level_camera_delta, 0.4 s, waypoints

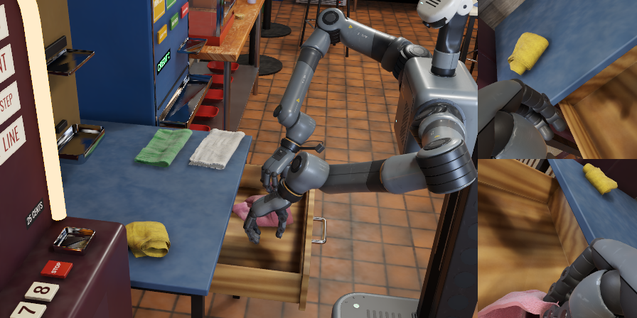R 151 961 1544, -1 100 0, -76 -1 -65, 0, tips 16 35 124, 24 52 125, 6 52 125, -13 48 121. L 104 874 1200, 10 99 -2, 99 -10 -11, 38, tips 17 -20 123, 26 -74 125, 6 -74 124, -15 -74 121. Base. Camera 1705, 2 48 88, 100 -3 0

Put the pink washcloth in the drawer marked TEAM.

R500506432503464497500t505535483i498478489m500490495r500500500 L500500500500500500499t500500500i500500500m500500500r500500500 B500500500
